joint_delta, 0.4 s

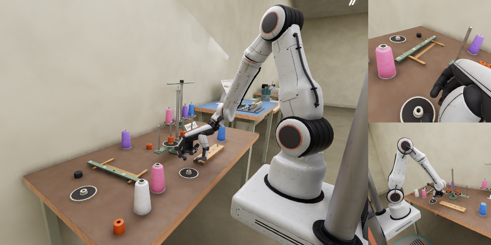R joints 25 17 134 57 54 -114, 471 16 50, -17 38 -91, 91 42 0, 23, tips 23 36 154, 24 97 157, 9 62 105, -14 57 93, -30 55 85. Torso joints 438. Base. Camera -11 640 458, 62 -73 -27, -76 -65 3

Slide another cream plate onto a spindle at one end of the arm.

R493504508518492488499t500500500i500501500m500500500r500500500l500500500 B500500500
